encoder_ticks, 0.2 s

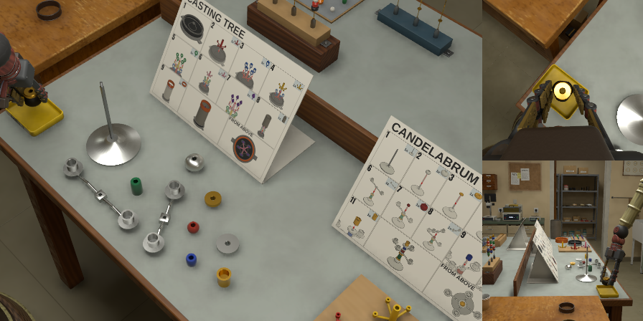R joints -6 -5 56 102 59 18 -100, 504 122 74, 25 29 -92, 77 -64 1, 46. Torso joints 240. Camera 201 -1184 1382, 37 50 -78, 81 -58 1
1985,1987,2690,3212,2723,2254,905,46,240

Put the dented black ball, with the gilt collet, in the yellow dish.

1985,1989,2694,3208,2725,2254,902,33,240
